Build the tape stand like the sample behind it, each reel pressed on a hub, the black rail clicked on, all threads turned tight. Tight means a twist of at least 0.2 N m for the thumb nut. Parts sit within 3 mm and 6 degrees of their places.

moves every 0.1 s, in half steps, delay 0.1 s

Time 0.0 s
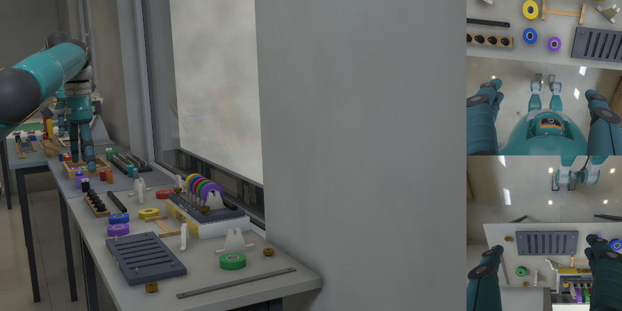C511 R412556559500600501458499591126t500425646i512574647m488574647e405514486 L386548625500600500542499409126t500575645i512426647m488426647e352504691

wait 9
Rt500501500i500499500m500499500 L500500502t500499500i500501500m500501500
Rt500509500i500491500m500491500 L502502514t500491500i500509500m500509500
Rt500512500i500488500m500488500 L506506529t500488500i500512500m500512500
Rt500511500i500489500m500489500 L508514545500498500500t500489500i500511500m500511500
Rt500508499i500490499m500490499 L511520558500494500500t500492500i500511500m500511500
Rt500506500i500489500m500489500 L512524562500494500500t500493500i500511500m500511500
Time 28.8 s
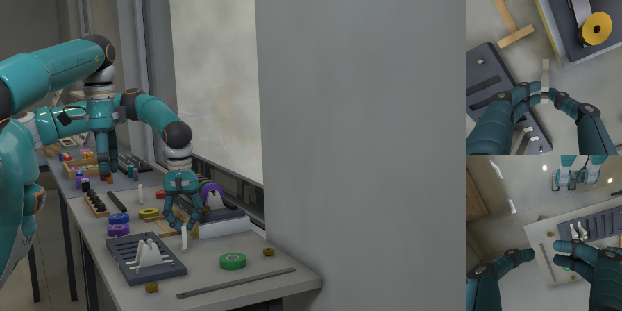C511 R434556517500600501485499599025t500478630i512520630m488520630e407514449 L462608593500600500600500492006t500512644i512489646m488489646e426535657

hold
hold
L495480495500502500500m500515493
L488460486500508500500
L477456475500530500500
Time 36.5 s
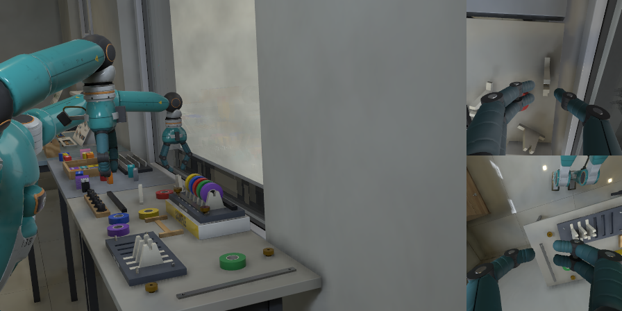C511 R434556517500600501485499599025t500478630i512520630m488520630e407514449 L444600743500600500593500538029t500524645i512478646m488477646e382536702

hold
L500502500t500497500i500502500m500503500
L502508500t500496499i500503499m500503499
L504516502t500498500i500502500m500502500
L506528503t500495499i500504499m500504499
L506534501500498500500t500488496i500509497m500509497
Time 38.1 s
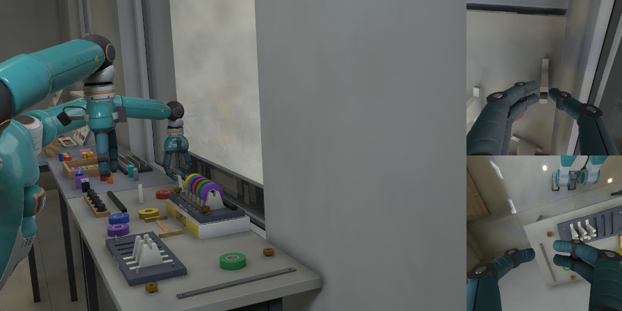C511 R434556517500600501485499599025t500478630i512520630m488520630e407514449 L445608743500600500592500539012t500515646i512485646m488486647e384540702

Lt500495500i500505500m500506500
Lt500500499i500502500m500501500
Lt500492496i500505498m500507497
Lt500484492i500511495m500513494
Lt500478489i500516493m500517492
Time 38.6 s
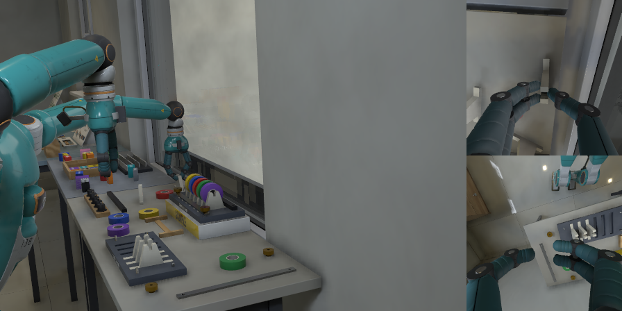C511 R434556517500600501485499599025t500478630i512520630m488520630e407514449 L445608743500600500592500539006t500512645i512488646m488489647e384540702

hold
Lt500480490
hold
Li500516493
hold
L500496500
L501474494500502500500
L500450484500506500500
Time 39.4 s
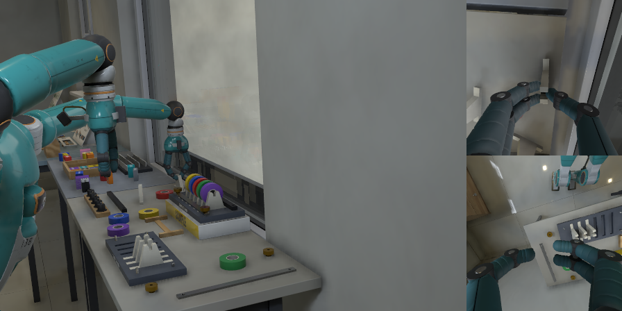C511 R434556517500600501485499599025t500478630i512520630m488520630e407515449 L445606743500600500592500538005t500511645i512488646m488489647e383539702

L498434453500514500500
L496428423502520500500
L494440402502526500500
L494454390500528500500
L494466384500530502500
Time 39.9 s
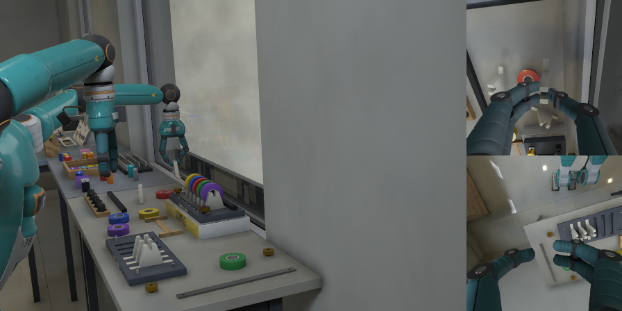C511 R434556517500600501485499599025t500478630i512520630m488520630e407514449 L444589721500600502598499519005t500511645i512488646m488489647e371530705

L495474382500532502500
L497482381498534502500
L497484379498534502500e504490497
L495488378500534502500e513486494
L495492380500536502500
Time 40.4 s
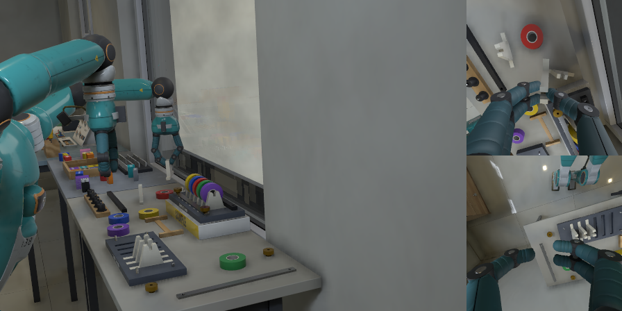C511 R434556517500600501485499599025t500478630i512520630m488520630e407514449 L442584688500600503599501487005t500511645i512488646m488489647e370527704

L495496380498536502500
L495498380498536502500
L495500378500536502500
L495500378500536502500e560490475
L495502378500538502500e567490468
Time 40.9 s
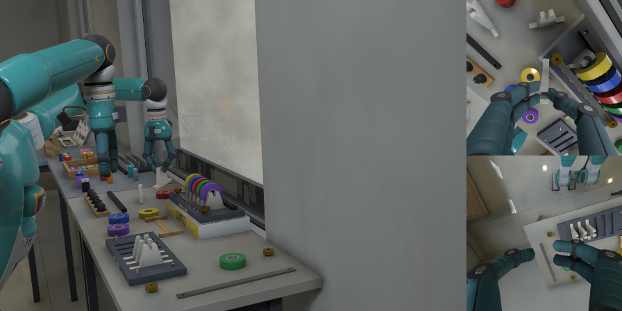C511 R434556517500600501485499599025t500478630i512520630m488520630e407514449 L440583654499600503589502454005t500511645i512488646m488489647e383525699

L497504381500536500500e574492459
L495508380500536502500e576494453
L495510380498534502500e577494445
L495512380498534502500e581498434
L495512380500534502500t500481491i500516492e580500427
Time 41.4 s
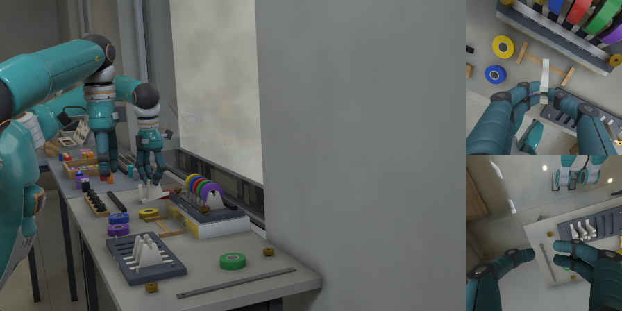C511 R434556517500600501485499599025t500478630i512520630m488520630e407514449 L438586618499600504565504424005t500511645i512488646m488489647e404523685

L495516382500532502500e577504417
L495520380500530502500e572504408
L495526382500528502500e565506403
L494530384498528500500
L495536397498524500500
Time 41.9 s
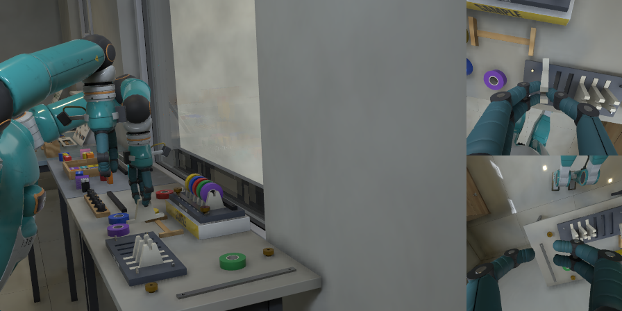C511 R434556517500600501485499599025t500478630i512520630m488520630e407514449 L437593585499600505542505409005t500511645i512488646m488489647e423525659

L497542415500518502500
L498542449500510500500
L499536480
L501522496
hold
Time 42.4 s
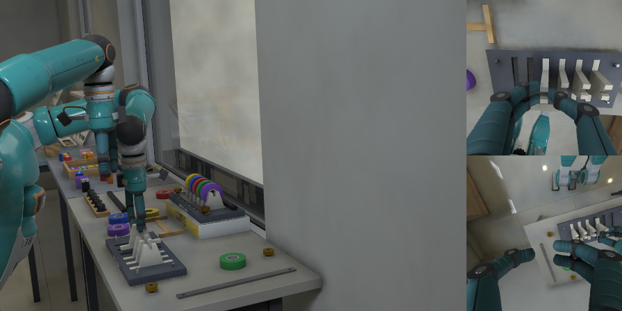C511 R434556517500600501485499599025t500478630i512520630m488520630e407514449 L436602576499600506536506407005t500511645i512488646m488489647e429531646

L500500500
hold
hold
L500504500
L500508502498502502500
L498510502
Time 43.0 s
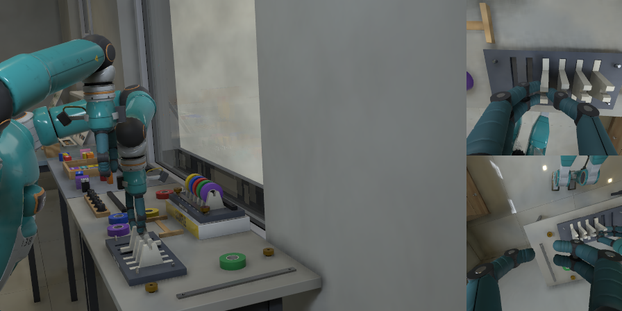C511 R434556517500600501485499599025t500478630i512520630m488520630e407514449 L436603576498600504535505406005t500511645i512488646m488489647e429532647

L500510500
L500512500
L500510500
L500510500
L500510500
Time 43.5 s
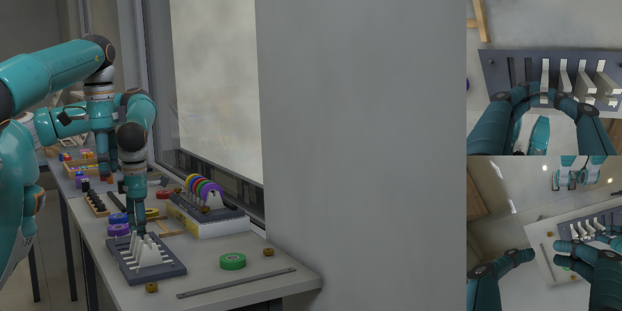C511 R434556517500600501485499599025t500478630i512520630m488520630e407514449 L436605576498600504535505406005t500511645i512488646m488489647e429534647

hold
hold
L500500500
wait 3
Lt500489495i500510496m500510496
Lt500498499i500502499m500502499
Lt500501500i500499500m500499500
Lt500502500i500498500m500498500
Lt500503500i500497500m500497500
hold
Li500499500
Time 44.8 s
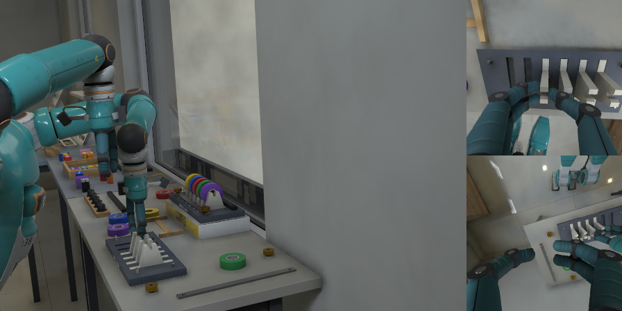C511 R434556517500600501485499599025t500478630i512520630m488520630e407514449 L436606576498600504535505406013t500516645i512485646m488485647e429534647

Lt500501500m500498500
Lt500501500
hold
hold
L501482510t500507500i500493500m500494499
L504462529t500508500m500493499
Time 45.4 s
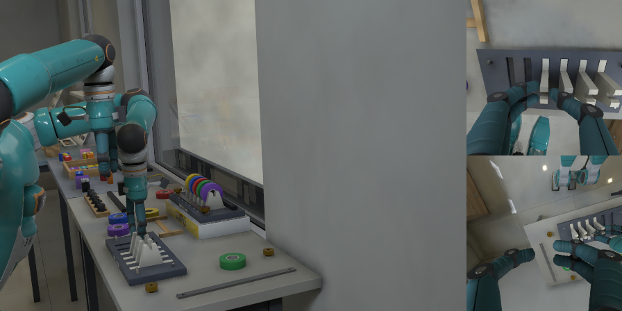C511 R434556517500600501485499599025t500478630i512520630m488520630e407514449 L436604577498600504535505406017t500518645i512484646m488483647e429533648

L510456566500506500500m500494500
L515460603500510500500
L517464619498512500500i500498500
L515466621500514502500
L515468621500516502500e432486592
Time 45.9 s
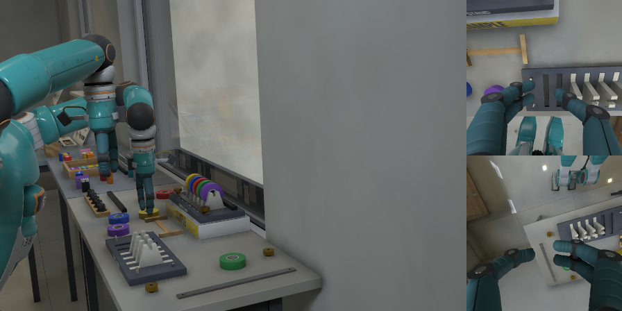C511 R434556517500600501485499599025t500478630i512520630m488520630e407514449 L440593603499600503526503404030t500524645i512477646m488477647e417529672

L517470621500516500500e427486583
L517474621500518500500e426494575
L517478623500518502500e427500565
L517480623500518502500e426502559
L517482623498518500500e431504548
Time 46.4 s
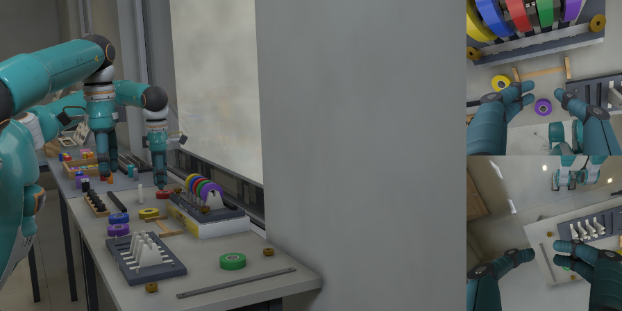C511 R434556517500600501485499599025t500478630i512520630m488520630e407514449 L446586640499600502508502400030t500524645i512477646m488477647e397528692

L519484621498518500500e437500538
L519490623500518500500e446500529
L517496623500518500500
L517502623500516500500
L517516623500516500500
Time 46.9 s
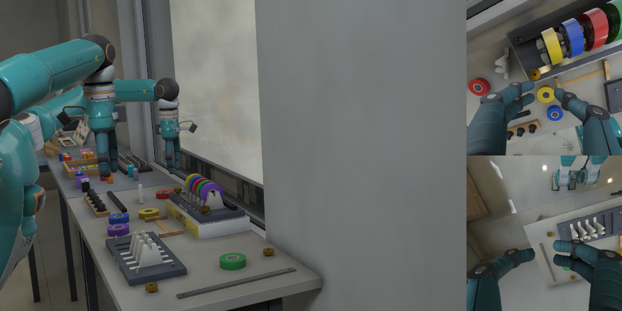C511 R434556517500600501485499599025t500478630i512520630m488520630e407514449 L450584671499600500494500400030t500524645i512477646m488477647e382529701

L516528615500516500500
L514546599500514498500
L511560574500510498500
L505558543500506500500
L502546516
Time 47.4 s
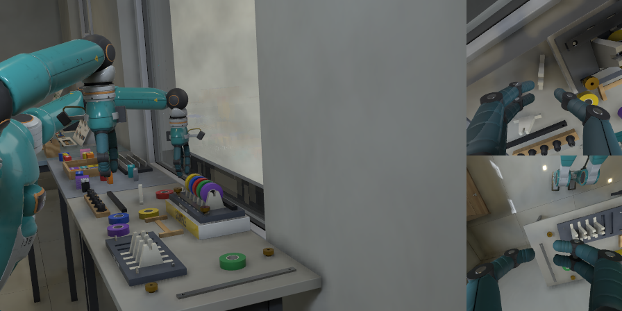C511 R434556517500600501485499599025t500478630i512520630m488520630e407514449 L454597695500600499483499401030t500524645i512477646m488477647e380534703

L501526504
hold
hold
hold
L502508496t500499500i500501500m500501500
L504516497t500492498i500506499m500507498e506498497
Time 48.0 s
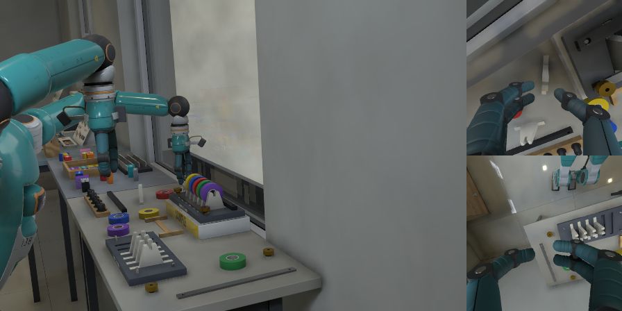C511 R434556517500600501485499599025t500478630i512520630m488520630e407514449 L454600695500600500483500401030t500524645i512477646m488477647e380535703

L506528497t500498500i500501500m500502500
L506530497t500491497i500507498m500507498
L502528498t500501501i500500501m500499501
L500518500t500496499i500504499m500504499
Lt500504502i500498501m500497501
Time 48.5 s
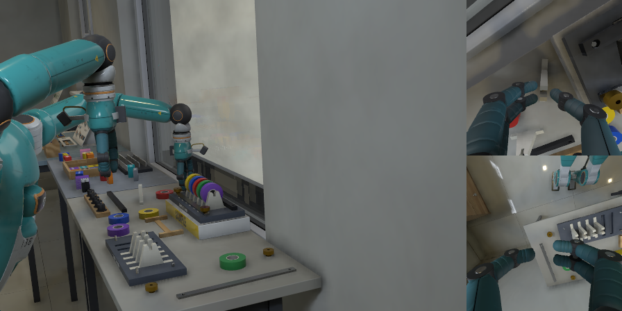C511 R434556517500600501485499599025t500478630i512520630m488520630e407514449 L455607695500600500483500401019t500518644i512481646m488482646e382536702

hold
L500500500t500499501i500502501m500502501
Lt500496501i500504501
Lm500504500
Lt500495500i500505500m500505500
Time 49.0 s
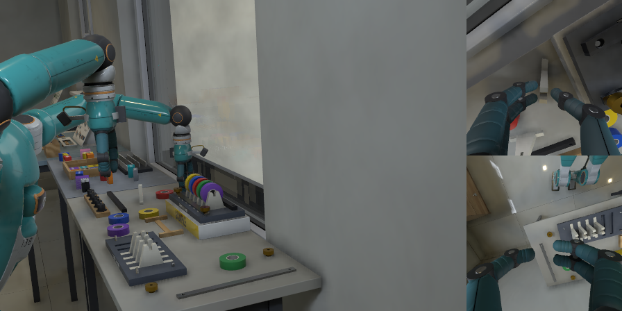C511 R434556517500600501485499599025t500478630i512520630m488520630e407514449 L455608695500600500483500401016t500517646i512483647m488484647e382536702

Lt500494500i500506500m500505500
Lt500494500i500506500m500505500
Lt500499500i500501500m500501500
Lt500492496i500506497m500506497
Lt500484492i500513494m500512495
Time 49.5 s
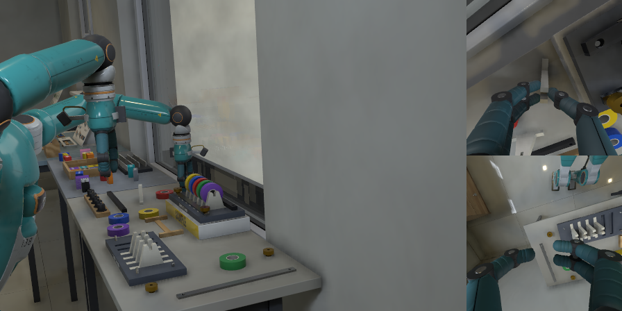C511 R434556517500600501485499599025t500478630i512520630m488520630e407514449 L455608695500600500483500401008t500513646i512487647m488487647e382536702

Lt500479489i500517492m500516493
hold
Li500518492
Lt500480490
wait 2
L500478500
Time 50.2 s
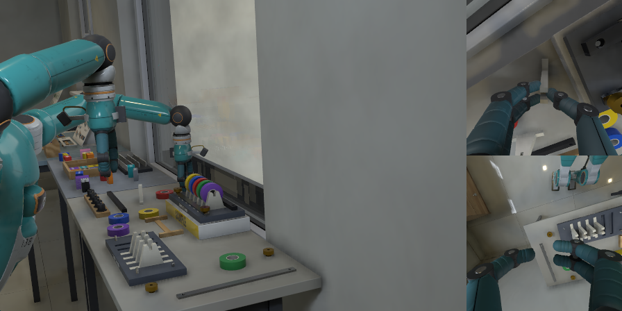C511 R434556517500600501485499599025t500478630i512520630m488520630e407514449 L455608695500600500483500401005t500511645i512488647m488489646e382536702

L500454500
L500430500
L500416500
L500432500
L500458500
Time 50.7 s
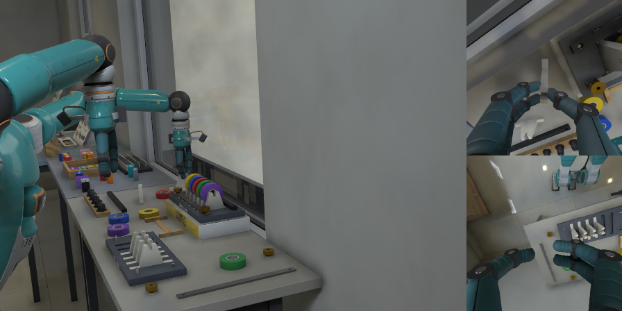C511 R434556517500600501485499599025t500478630i512520630m488520630e407514449 L455592695500600500483500401005t500511645i512488647m488489646e381532702

L500480500
hold
hold
hold
B499498502
B497493509
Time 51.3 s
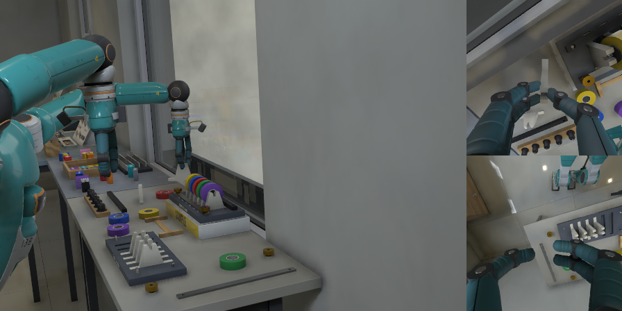C511 R434556517500600501485499599025t500478630i512520630m488520630e407514449 L455588695500600500483500401005t500511645i512488647m488489646e380532702

B495485518
B493478527
B490473533
B489469537
B489468539
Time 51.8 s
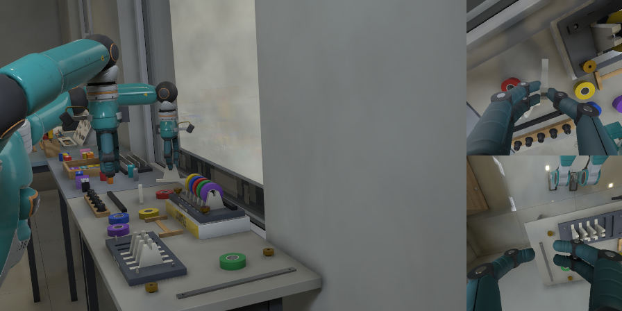C511 R437556515500600501474500597025t500478630i512520630m488520630e417514444 L438588693500600499494499400005t500511645i512488647m488489646e364532693

B490469538
B491473534
B492478527
B494484520
B497492511
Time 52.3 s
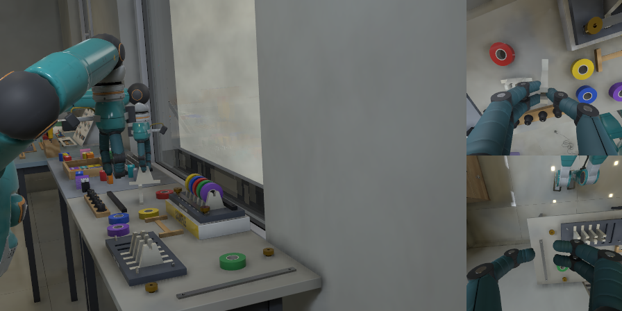C511 R440556512500600501463499593025t500478630i512520630m488520630e429514440 L420588690500600500506500400005t500511645i512488647m488489646e346532680

hold
hold
hold
hold
hold
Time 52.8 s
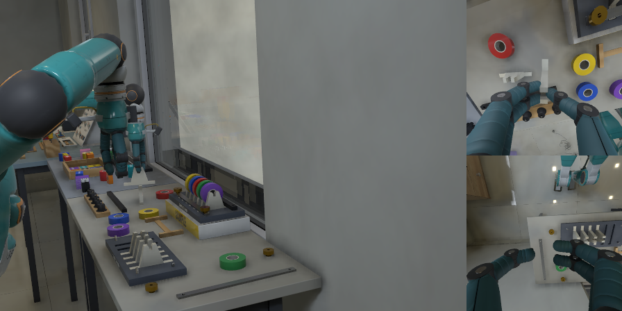C511 R440556512500600501462499593025t500478630i512520630m488520630e429514440 L420588690500600500506500400005t500511645i512488647m488489646e346532680

hold
hold
L503488480
L506478454500498500500
L512480423500496500500
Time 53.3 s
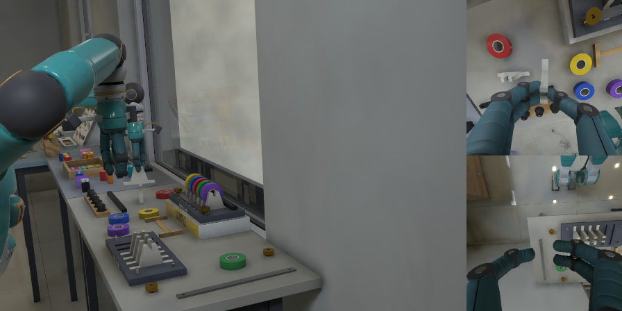C511 R440556512500600501462499593025t500478630i512520630m488520630e429514440 L420585683500600500507500400005t500511645i512488647m488489646e346531680

L515490395500494500500
L517496385502490500500
L517500385502490500500
L515506383500490500500e542492489
L515508383500490500500e552492484
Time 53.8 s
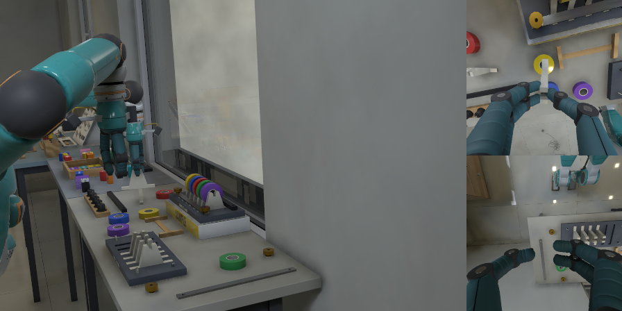C511 R440556512500600501462499593025t500478630i512520630m488520630e429514440 L424585654500600501515501401005t500511645i512488647m488489646e353530678

L517510385500490500500e559496481
L517512385500488500500
L517514385500488500500
L516514387500490500500
L517518385500490500500
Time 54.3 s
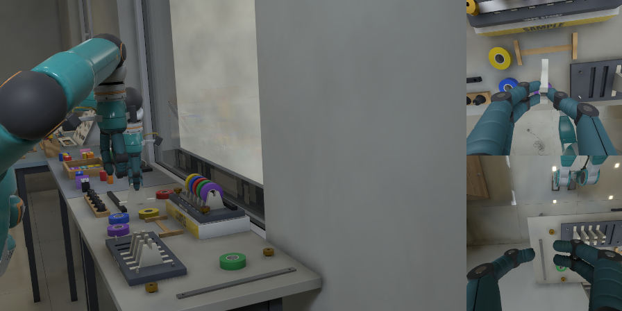C511 R440556512500600501462499593025t500478630i512520630m488520630e429515440 L428588622499600502524502403005t500511645i512488647m488489646e372530671

L517520385500488500500e579498450
L514522387500490500500
L514524389500492498500
L515530399500492498500
L513534413500494500500
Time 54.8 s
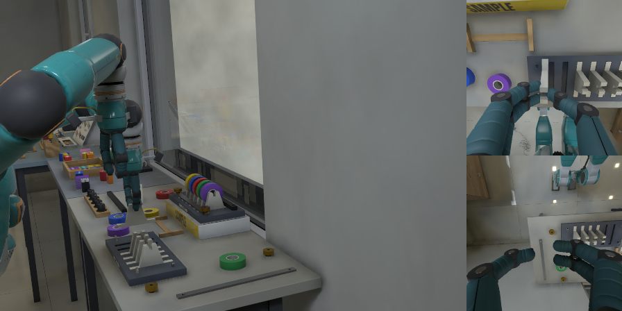C511 R440556512500600501462499593025t500478630i512520630m488520630e429514440 L432595592499600503533503406005t500511645i512488647m488489646e394531654

L507536444
L503534476
L501520494
L500506500
hold
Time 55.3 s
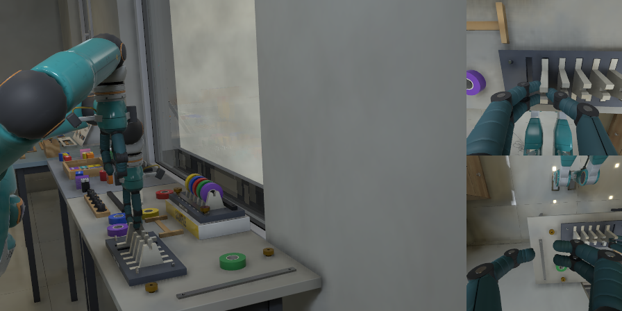C511 R440556512500600501462499593025t500478630i512520630m488520630e429514440 L433602584499600503534503406005t500511645i512488647m488489646e399535648

hold
L500500500
L500504500t500481490i500519491
L502508500
L502510500500502500500
L500510500
L500510500
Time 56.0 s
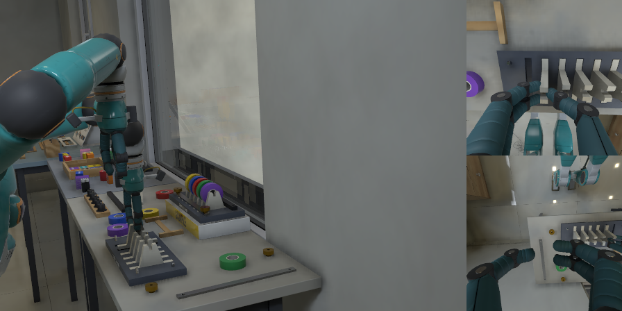C511 R440556512500600501462499593025t500478630i512520630m488520630e429514440 L433604584499600503533503406005t500511645i512488647m488489646e399536648

L500510500
L500510500e500498500
L500510500
hold
L500504500
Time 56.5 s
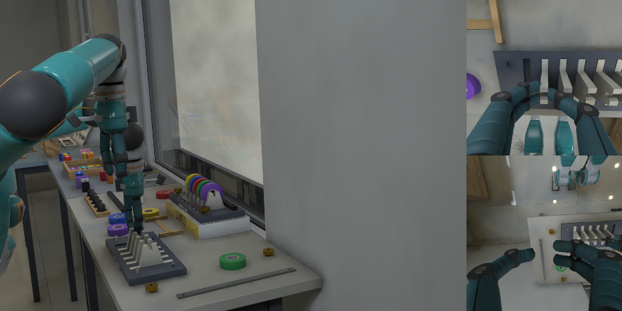C511 R440556512500600501462499593025t500478630i512520630m488520630e429515440 L433605584499600503533503406005t500511645i512488646m488489646e400537648

hold
hold
L500500500
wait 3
Lt500488495i500512495m500509496
Lt500498499i500502499m500502499
Lt500501500i500499500m500499500
Lt500502500i500498500m500498500
Lt500503500i500497500m500497500
hold
hold
Lt500501500
Lt500501500m500499500
Lt500501500
hold
hold
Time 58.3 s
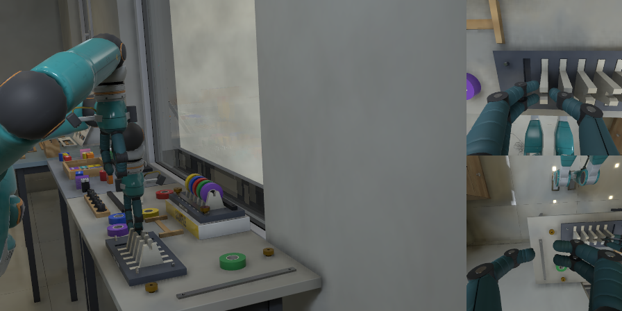C511 R440556512500600501462499593025t500478630i512520630m488520630e429515440 L433606584499600503533503406015t500517645i512484647m488484646e400537648

L499480510t500507500i500494500m500493500
L497462526500498500500i500493500
L490462565500486500500t500506500
L483474605500474500500
L480484623500466500500
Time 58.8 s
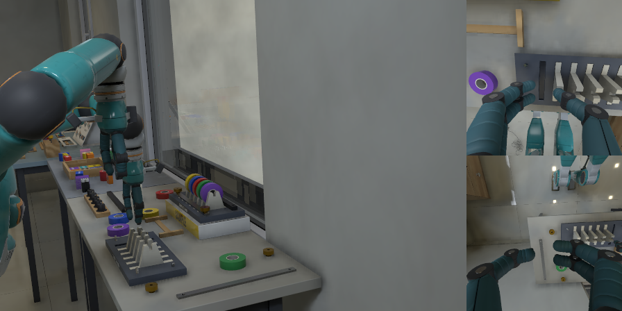C511 R440556512500600501462499593025t500478630i512520630m488520630e429515440 L431598601499600502546503411029t500524645i512477647m488478646e390533658

L480488624500462498500e411488569
L480492624500460498500e410490559
L480496624500456500500e411496551
L480498624500456500500e416496540
L482498625500456500500
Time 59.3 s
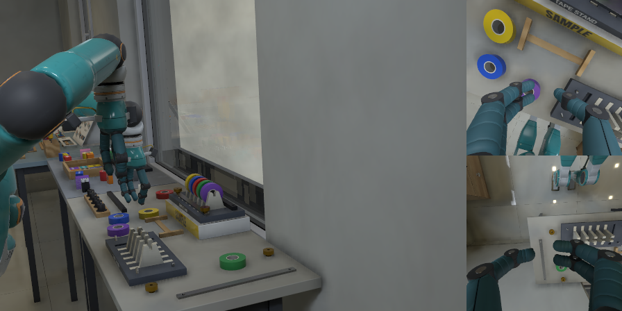C511 R440556512500600501462499593025t500478630i512520630m488520630e429515440 L426596632499600501574501433029t500524645i512477647m488477646e365531674

L480500624500454500500
L480500623502454498500
L480500623502454498500
L480502623500454500500
L480504623500456500500e465498506
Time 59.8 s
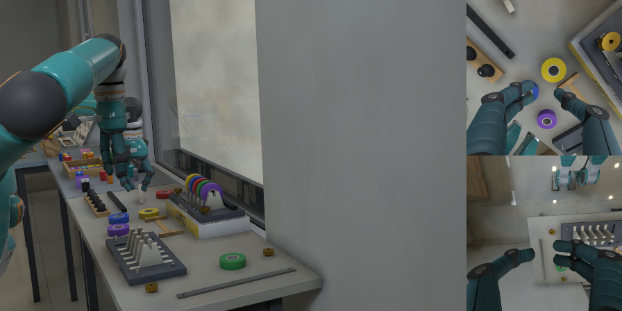C511 R440556512500600501462499593025t500478630i512520630m488520630e429515440 L420597670499600500597501476029t500524645i512477647m488477646e348532680

L483504621500458500500e473496503
L482506623500460500500
L481508621500462500500
L482508613502468498500
L483508599502474498500
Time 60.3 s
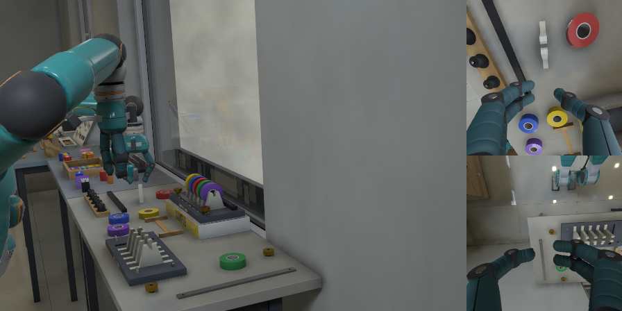C511 R440556512500600501462499593025t500478630i512520630m488520630e429515440 L416598700500600499600500509029t500524645i512477647m488477646e344533680

L489510573502484500500
L494510548
L497506524
L499502506500500500500
hold
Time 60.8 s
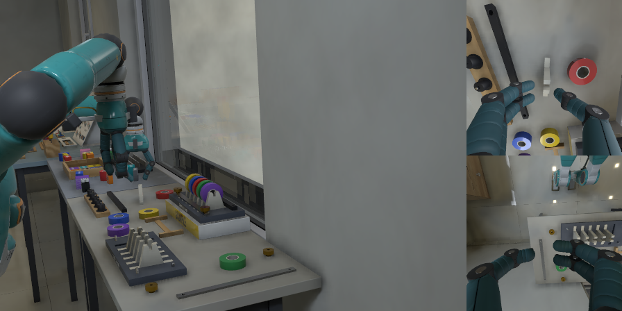C511 R440556512500600501462499593025t500478630i512520630m488520630e429515440 L414600712500600500599500516029t500524645i512477647m488477646e347535680

hold
L504508501t500497500i500503500m500503500
L506518501500498500500t500495498i500505498m500504499
L506528501t500498500i500503500m500502500
L504534501t500494499i500505499m500504499
L502528500t500502501i500499501m500499501
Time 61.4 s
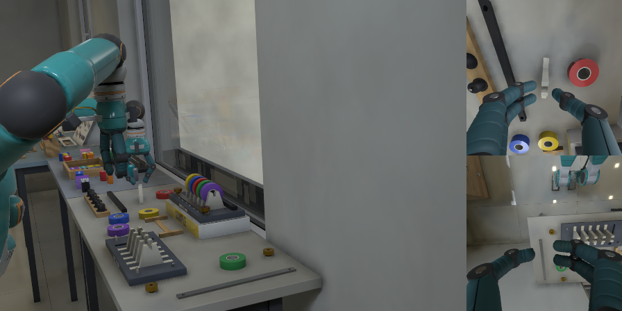C511 R440556512500600501462499593025t500478630i512520630m488520630e429515440 L416605712500600500599500517023t500520645i512480646m488480646e349538681

L500518500t500501501m500499501
L500508500
Li500499500
hold
Lt500495500i500505500m500506500
hold
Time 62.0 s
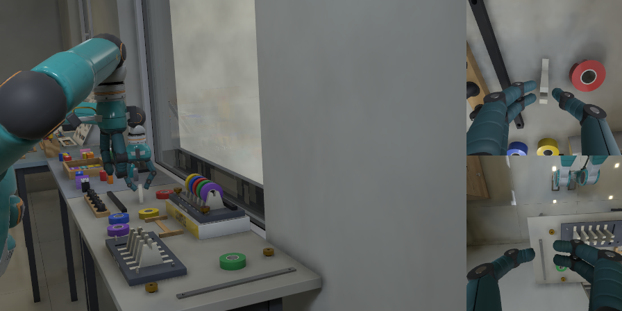C511 R440556512500600501462499593025t500478630i512520630m488520630e429515440 L416608712500600500599500517023t500521646i512480647m488480647e349538681

Lt500494500i500505500m500506500
Lt500494500i500506500m500506500
Lt500495500i500505500m500506500
Lt500494500i500506500m500506500
Lt500496498i500503498m500504498
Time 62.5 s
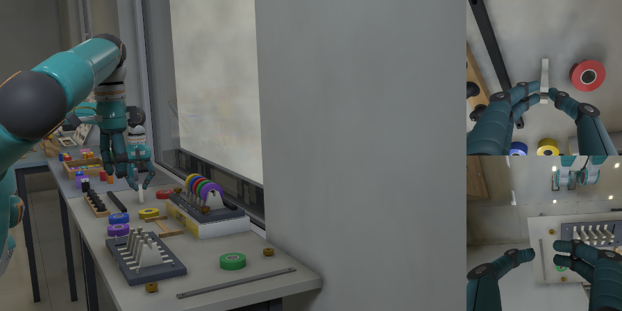C511 R440556512500600501462499593025t500478630i512520630m488520630e429515440 L416608712500600500599500517009t500513646i512487647m488488648e349538681

Lt500488494i500509496m500509495
Lt500480489i500514493m500515492
Lt500479489i500516493m500516493
Lm500516493
Li500516493
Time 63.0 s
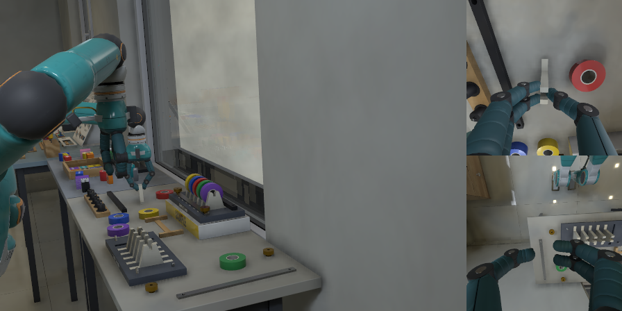C511 R440556512500600501462499593025t500478630i512520630m488520630e429515440 L416608712500600500599500517005t500511645i512488646m488489646e349538681

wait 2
L502484484502502500500
L505468462502506500500
L511462429500516500500
L513468401500528500500e482474498
L514476387500534500500
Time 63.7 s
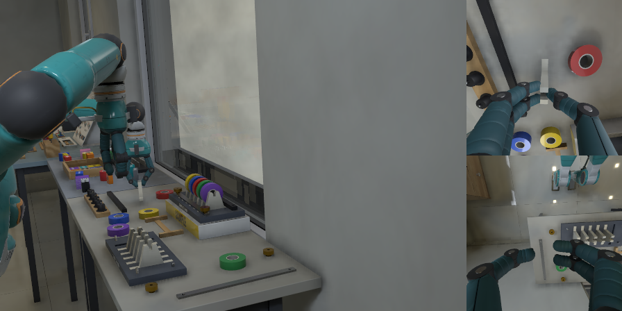C511 R440556512500600501462499593025t500478630i512520630m488520630e429515440 L417602701500600501600500508005t500511645i512488646m488489646e345534680

L515480385498538500500
L515484385498540500500
L515486383500542500500
L517490381500546500500
L517490381498546502500e541492491
